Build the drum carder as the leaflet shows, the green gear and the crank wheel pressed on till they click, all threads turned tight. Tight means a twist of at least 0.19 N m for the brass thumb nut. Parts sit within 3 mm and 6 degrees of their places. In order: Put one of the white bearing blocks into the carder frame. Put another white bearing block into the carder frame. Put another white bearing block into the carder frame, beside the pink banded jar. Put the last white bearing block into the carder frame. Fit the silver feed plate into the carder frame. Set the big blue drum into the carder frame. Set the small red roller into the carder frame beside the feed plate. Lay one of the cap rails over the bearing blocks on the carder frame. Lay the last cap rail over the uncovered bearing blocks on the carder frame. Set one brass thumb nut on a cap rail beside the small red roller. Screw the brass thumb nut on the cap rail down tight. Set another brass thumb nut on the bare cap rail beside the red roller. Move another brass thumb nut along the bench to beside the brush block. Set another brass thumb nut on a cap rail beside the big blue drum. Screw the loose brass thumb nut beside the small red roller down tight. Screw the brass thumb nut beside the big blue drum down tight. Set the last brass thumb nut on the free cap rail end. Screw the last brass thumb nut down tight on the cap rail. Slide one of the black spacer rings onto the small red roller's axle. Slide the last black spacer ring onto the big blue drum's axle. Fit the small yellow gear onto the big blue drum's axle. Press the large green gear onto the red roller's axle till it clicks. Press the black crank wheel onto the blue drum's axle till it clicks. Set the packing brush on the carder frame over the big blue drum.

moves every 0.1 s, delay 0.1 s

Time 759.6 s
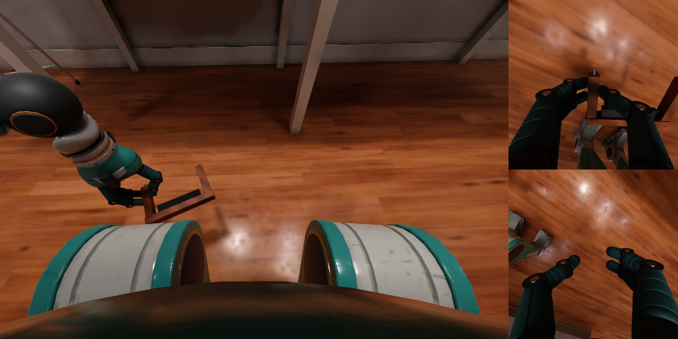C557 R580516308500600499576501565038t500472645i512527647m488527647e611403268 L435597299503600498587498550010t500513645i512487646m488487646e373506270 E500557

L497486506498482497500t500470482m500524487
L497486505498482497500
L497486505498481497500
L497487505498481497500
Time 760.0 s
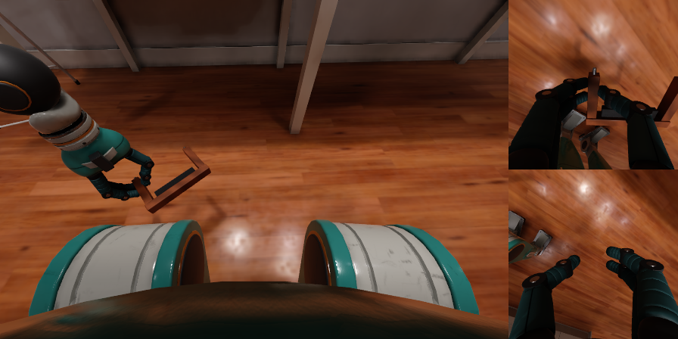C557 R580517308500600499576501564038t500472645i512527647m488527647e611403268 L433591301507600497569497572010t500514645i512487646m488487646e370503268 E500557

L497486506498482497500
L497486506498482497500
L497486505498481497500
L497486505498481497500
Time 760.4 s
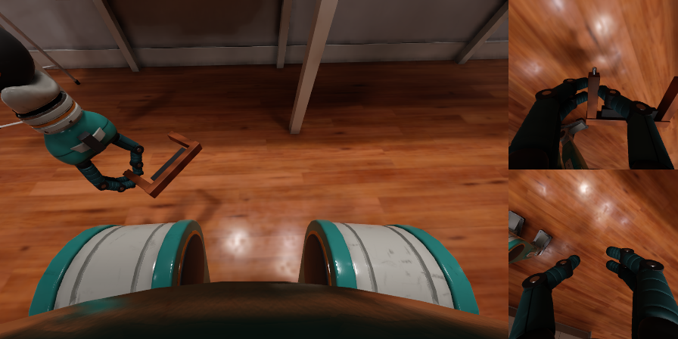C557 R580517308500600499576501565038t500472645i512527647m488527647e611403268 L432585304513599497547497588010t500514645i512487646m488487646e368500266 E500557

L497486505498482496500
L497487506498482496500
L497487505498481497500
L497486505498481497500e495490497
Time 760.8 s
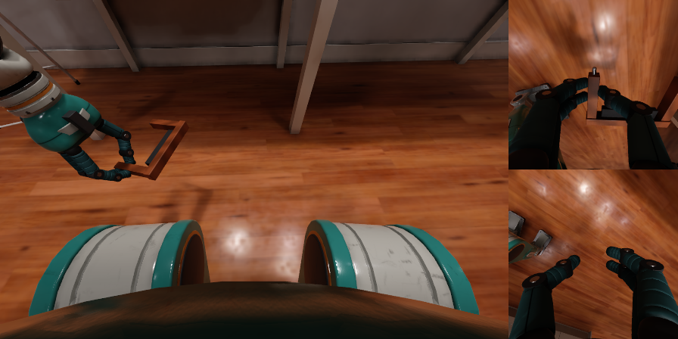C557 R580516308500600499576501565038t500472645i512527647m488527647e611403268 L431579306518598498520498598010t500514645i512487646m488487646e365496264 E500557

L497487505498483497500
L498492504499489498500
hold
hold
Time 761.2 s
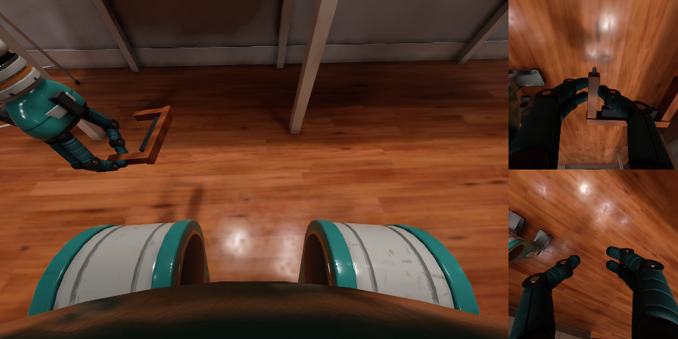C557 R580516308500600499576501565038t500472645i512527647m488527647e611403268 L430575308521598500503500600010t500514645i512487646m488487646e364493263 E500557

L500499500
R500498500 L500498500
R500495500e504498497 L500495500e501498498
R500491500e508497497 L500491500e502495496
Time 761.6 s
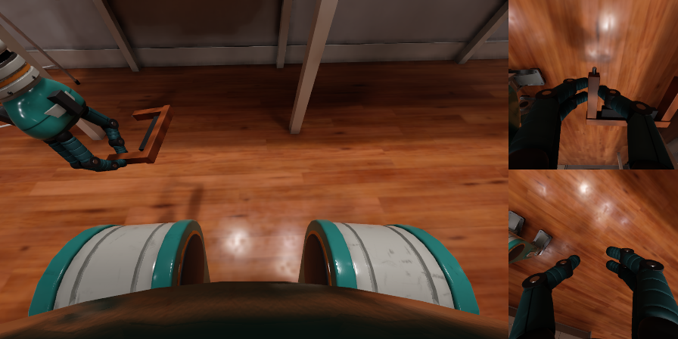C557 R580516308500600499576501565038t500472645i512527647m488527647e611403267 L430575308521598500503500600010t500514645i512487646m488487646e364493262 E500557

R500488500e509495497 L500488500e503492495
R500485500501500500500e508492497 L500485500e503489495
R500482500e508489497 L500482500e503486495
R501479499e509487496 L500479500501500500500e503483495
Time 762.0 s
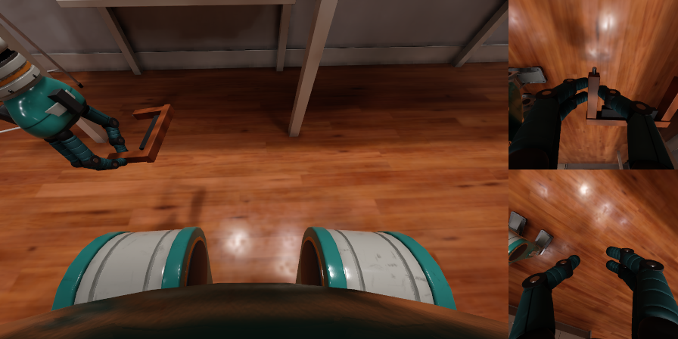C557 R580516309500600500576500564038t500472645i512527647m488527647e615406266 L430575309521598500503499600010t500514645i512487646m488487646e365495261 E500557

R501477500e509486495 L500476500e503481495
R500474500e508485494 L500473501e502479496
R499475500e508486495 L500475501e502480496
R500478500e508488498 L500479500e503482496
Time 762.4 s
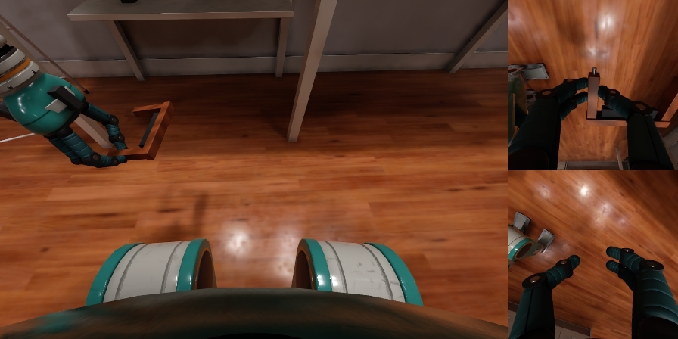C557 R580515309500600500576500564038t500472645i512527647m488527647e618411265 L430574310521598501503499600010t500514645i512487646m488487646e366498260 E500557

R500479500e508488498 L500479500e503481496
R500479500e507488498 L500479500e503480497
R500480500e507489498 L500479500e503481497
R500481500e507490498 L500481500e503482497
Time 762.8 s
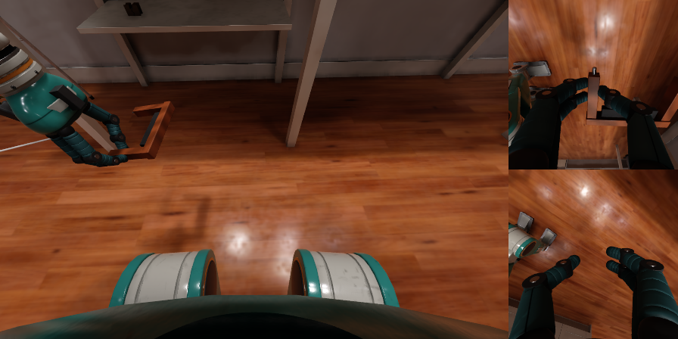C557 R580516310500600500577500564038t500472645i512527647m488527647e622415264 L430575310521598500503499600010t500514645i512487646m488487646e367498259 E500557

R500480500e507490498 L500480500e502481497
R500479500e507491497 L500478500e502481497
R500480500e507492497 L500479500e502482498
R500481501e507492497 L500481501e502482498
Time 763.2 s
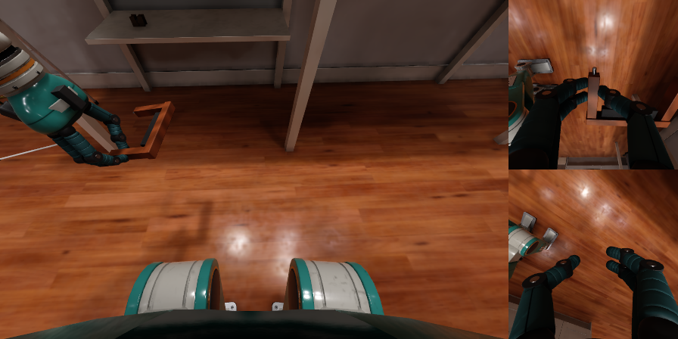C557 R580516310500600500577500564038t500472645i512527647m488527647e625421263 L430575310521598500503499600010t500514645i512487646m488487646e368500258 E500557

R500481501e506492498 L500481501e502482498
R500481500e505490498 L500481500e502482498
R500480500e504488498 L500481499e501481498
R500480500e502485498 L500480500e501481498
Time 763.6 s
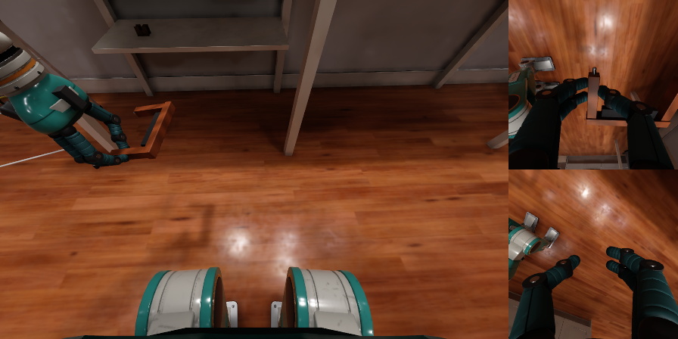C557 R580516310500600500577500564038t500472645i512527647m488527647e627424262 L430575310521598500503499600010t500514645i512487646m488487646e369500257 E500557

R500479500e501482498 L500478501e501481498
R500479500e498478499 L500479500e501481498
R500480500e496475499 L500480500e501481499
R500480500e496475499 L500480500e501481499
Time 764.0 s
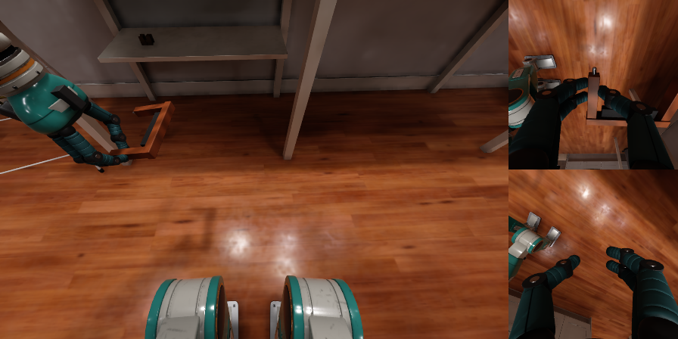C557 R580516310500600500577500564038t500472645i512527647m488527647e626423261 L430575310521598501503499600010t500514645i512487646m488487646e369500256 E500557

R500480500e496475500 L500480500e501481499
R500479500e496474499 L500479500e501480499
R499477501e496473499 L500477500e500479499
R499478501e495473499 L500477500e501480499
